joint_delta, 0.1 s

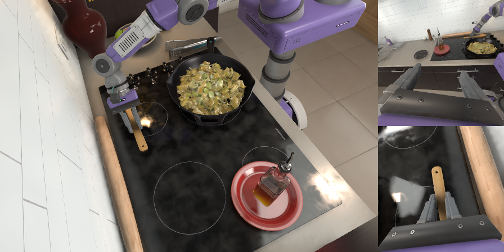R joints 82 64 -21 39 59 68 66, 170 -767 18, 57 0 -82, 1 -100 0, 23. L joints 10 18 -1 117 59 61 28, 433 79 322, 18 -91 -38, -94 -5 -33, 94. Torso joints 365. Camera 656 -731 670, -52 17 -84, 40 91 -7

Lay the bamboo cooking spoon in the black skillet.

R489447500567496495484477 L501500499500500502500500
